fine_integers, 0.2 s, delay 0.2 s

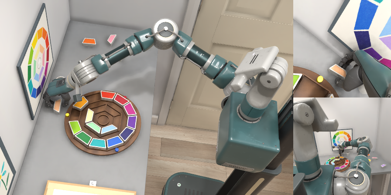R 730 -48 19, 5 2 -100, 98 19 5, 34, tips 15 22 124, 23 72 125, 7 71 125, -10 40 66, -22 39 59. Base. Camera 359 693 1181, 2 -60 -80, -98 -19 11
73002,-4841,1894,19823,24028,751,3393,1511,2228,12429,2348,7156,12529,674,7086,12502,-963,4037,6568,-2160,3946,5941,0,0,0

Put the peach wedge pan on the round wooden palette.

73032,-4897,2022,19822,24027,750,2798,1511,2628,12429,2348,6806,12529,674,6736,12502,-965,4040,6554,-2118,3944,5878,15,18,0
